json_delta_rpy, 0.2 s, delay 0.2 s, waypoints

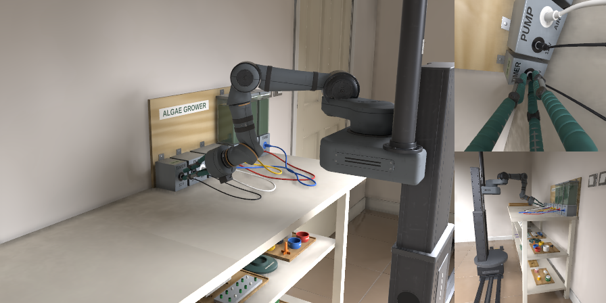R 707 40 923, 90 -5 -43, -26 -86 -45, 16. Base. Camera -342 1322 1414, 55 -80 -24, -83 -56 -1

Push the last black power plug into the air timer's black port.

{"arm": {"position": {"x": 18.0, "y": 0.2, "z": 2.0}, "rotation": {"roll": 0.1, "pitch": -0.3, "yaw": 0.1}, "grip": 0.00}, "base": {"forward": 0.1, "left": -0.5, "turn_left": 0.0}}
